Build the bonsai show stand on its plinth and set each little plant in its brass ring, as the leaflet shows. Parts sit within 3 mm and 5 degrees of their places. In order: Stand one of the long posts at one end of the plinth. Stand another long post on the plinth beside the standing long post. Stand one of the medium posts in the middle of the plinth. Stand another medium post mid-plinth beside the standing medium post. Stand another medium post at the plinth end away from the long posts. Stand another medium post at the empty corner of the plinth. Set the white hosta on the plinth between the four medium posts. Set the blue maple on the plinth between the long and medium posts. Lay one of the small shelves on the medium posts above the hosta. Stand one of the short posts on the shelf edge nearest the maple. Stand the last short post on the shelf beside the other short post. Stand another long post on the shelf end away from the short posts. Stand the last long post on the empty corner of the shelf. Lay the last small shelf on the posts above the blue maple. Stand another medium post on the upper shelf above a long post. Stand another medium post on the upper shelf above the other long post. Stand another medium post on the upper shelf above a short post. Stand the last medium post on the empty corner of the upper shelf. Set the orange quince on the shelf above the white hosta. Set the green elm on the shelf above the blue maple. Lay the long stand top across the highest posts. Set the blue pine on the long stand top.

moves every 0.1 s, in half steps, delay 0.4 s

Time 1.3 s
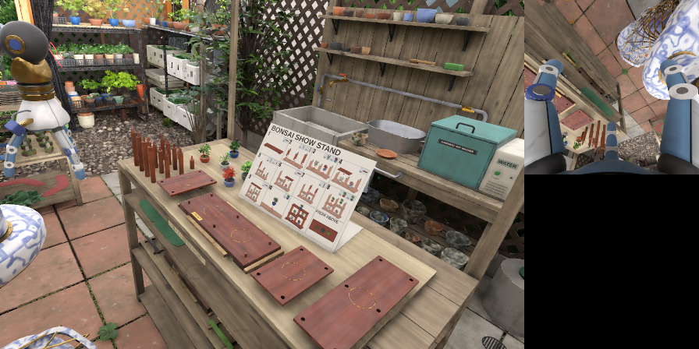C527 R392584409500600501409499542142t500418647i571541647m429541647e312527395

hold
R500494500
R500480500e500482500
R500464500e500464500
R500454500e500454500
R500452500e500456500
R500458500e500456500
R500472500e500464500
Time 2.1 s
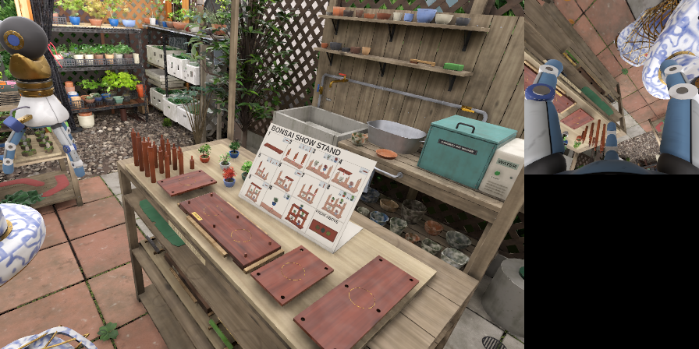C527 R392580409500600501409499542142t500418647i571541647m429541647e312523395

hold
hold
hold
hold
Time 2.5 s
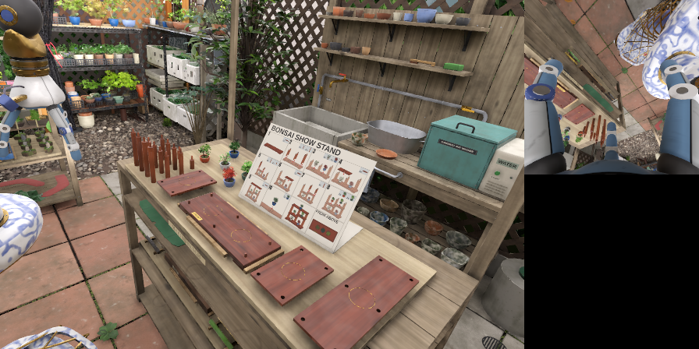C527 R392572408500600501409499542142t500418647i571541647m429541647e312515395

hold
Rt500499499i501501499m499501499
Rt500493496i507504496m493504496
Rt500483490i515509491m485509491
Rt500477484i521512485m479512485
Rt500479484i519511485m481511485
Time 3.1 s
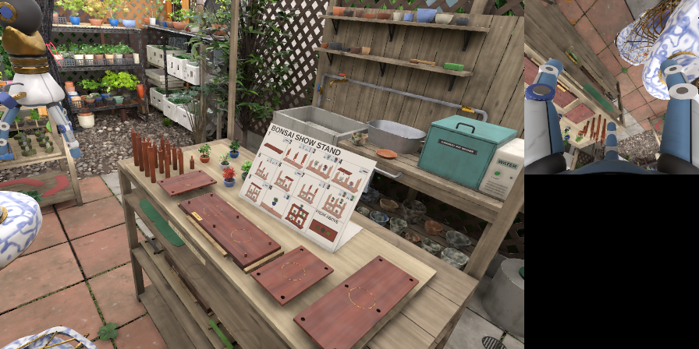C527 R392571408500600501409499542142t500418647i571541647m429541647e312514395

Rt500488489
hold
hold
hold
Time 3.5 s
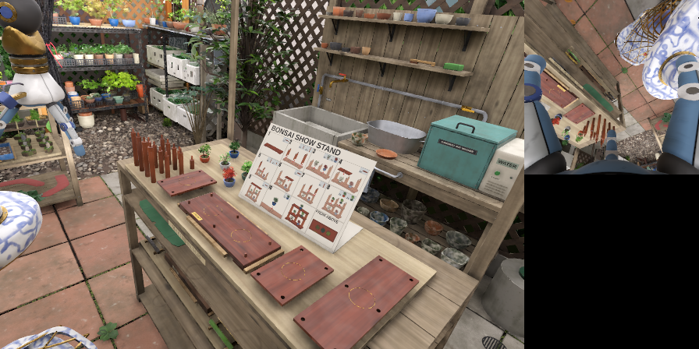C527 R392571408500600501409499542142t500396632i590552634m410552634e312514395

R500490500
R502482504t500503502i497498502m503498502
R501482520t500508507i492495505m508495505
R504488541t500512510i489494508m511494508
R509492572t500512510i489494508m511494508
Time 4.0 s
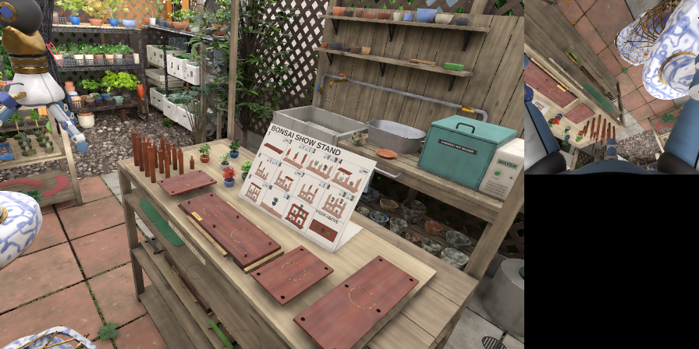C527 R392571408500600501409499542142t500392627i595555629m405555629e312514395

R513494596t500512509i489494508m511494508
R513496601t500511508i490494508m510494508
R511496591t500511507i490494508m510494508
R508496565t500510505i491494506m509494506
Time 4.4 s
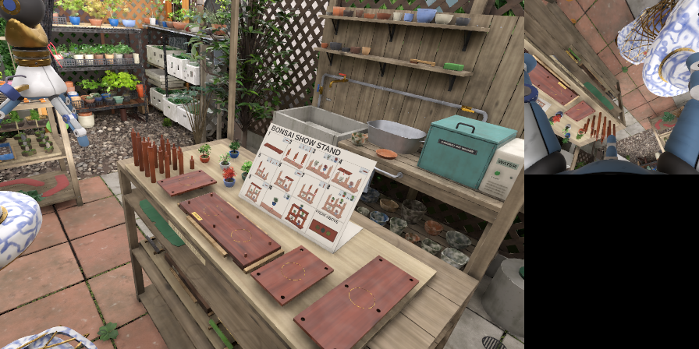C527 R392568414500600501409499542142t500401635i587550635m413550635e315513398

R504498541t500509503i489493504m511493504
R502498523t500507501i488493502m512493502
R502498513t500505500i490495500m510495500
R502500507t500504500i490495500m510495500
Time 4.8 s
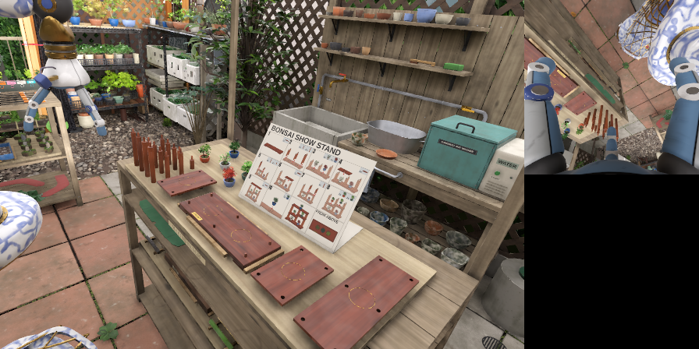C527 R395567434499600500409499542142t500414645i576544644m424544644e320512406

Rt500505500i490495500m510495500
Rt500509500i490494500m510494500
Rt500510500i490494500m510494500
Rt500510500i490494500m510494500
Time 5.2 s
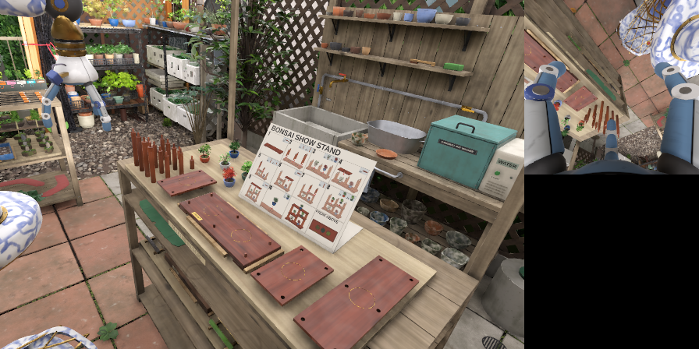C527 R395567438499600501409499542130t500423647i562536647m438536647e321512408

Rt500508500i490494500m510494500
Rt500508500i490494500m510494500 B503498497
Rt500509500i490494500m510494500 B509493490
Rt500510500i490494500m510494500 B517486481
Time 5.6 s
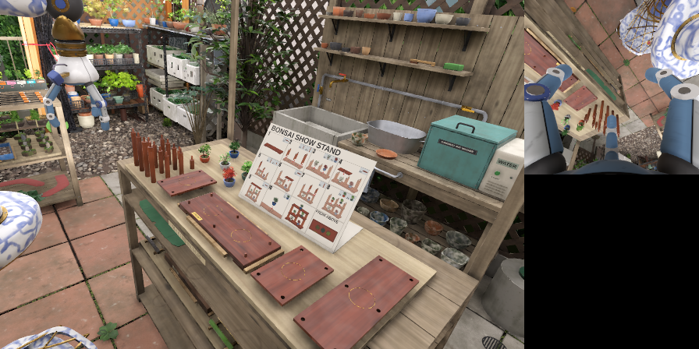C527 R395567439499600501409499542105t500434647i550529647m450529647e321512408

Rt500510500i490494500m510494500 B525480472
Rt500509500i489494500m511494500 B532474463
Rt500511500i489494500m511494500 B537469457
R503500500t500512500i495497500m505497500 B541465452
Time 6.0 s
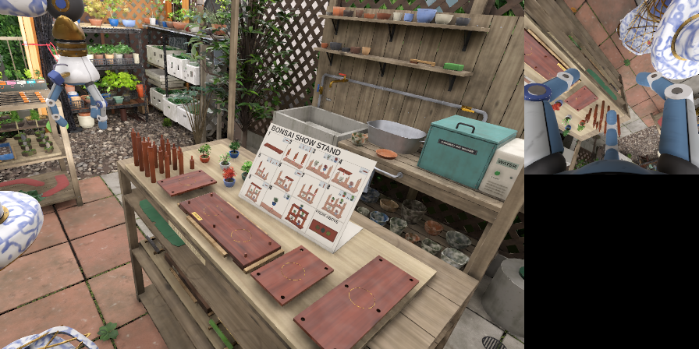C527 R398567438500600501410499544080t500444647i538522647m462522647e325512410

Rt500512500i495497500m505497500 B544463449
Rt500513500 B546462447
Rt500502499i496498499m504498499 B546462448
Rt500509497i487492495m513492495 B543464450
